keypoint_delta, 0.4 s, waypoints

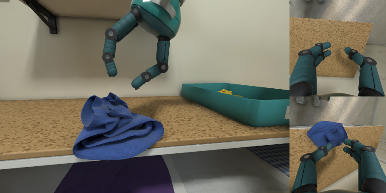R -32 5 228, -47 87 -14, -86 -49 -18, 28, tips 0 -24 145, 12 22 147, -12 22 147. L -433 -19 205, 0 100 -1, -99 0 -15, 34, tips 0 26 145, 12 -25 146, -12 -25 147. Base. Camera 896, 0 19 98, 100 0 0

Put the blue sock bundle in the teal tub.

R413477476619507532598553533t500500500i500500500m500500500 L500500500496500499505500500t500500500i500500500m500500500 B500500500
